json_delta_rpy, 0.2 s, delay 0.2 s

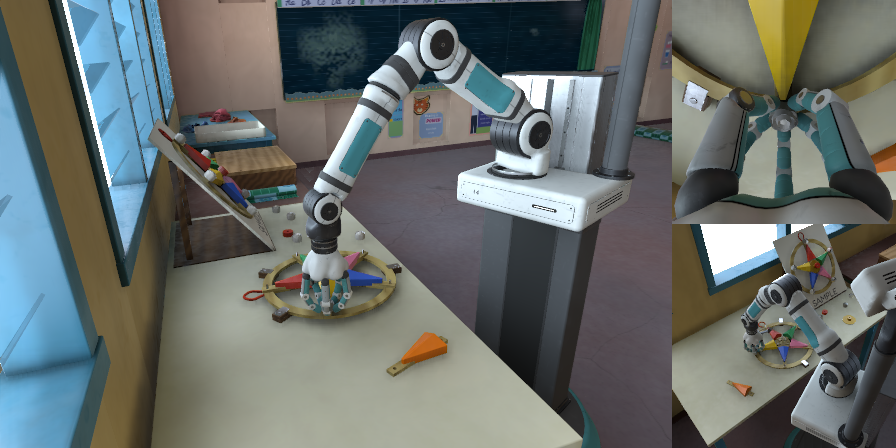R 584 -157 41, 0 -2 -100, 7 100 -2, 24, tips 0 -21 146, 20 -6 146, 12 16 146, -11 16 146, -20 -7 146. Base. Camera 1126 566 610, -58 -72 -37, -77 64 -5

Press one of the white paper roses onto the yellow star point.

{"arm": {"position": {"x": -0.1, "y": 0.7, "z": -4.4}, "grip": 0.06, "index": {"index_x": -2.7, "index_y": 1.0, "index_z": -2.7}, "middle": {"middle_x": 2.1, "middle_y": -0.1, "middle_z": -0.1}, "ring": {"ring_x": -1.2, "ring_y": -0.2, "ring_z": 0.6}, "little": {"little_x": -1.5, "little_y": 1.8, "little_z": 0.6}}}
